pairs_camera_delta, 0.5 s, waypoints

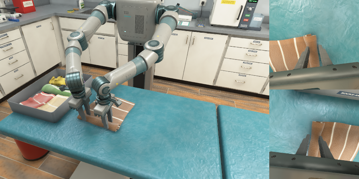R -272 148 984, 2 74 68, 38 -63 67, 34. L -141 181 938, 1 76 65, -38 60 -70, 36. Base. Camera 724, 3 -83 -56

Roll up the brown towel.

R: position x=-2 y=+27 z=+14 rotation rx=+0.0 ry=+0.0 rz=+0.1 | L: position x=-2 y=+25 z=+15 rotation rx=+0.5 ry=-0.2 rz=+0.2 | base forward=+0 left=+0 turn_left=+0.0
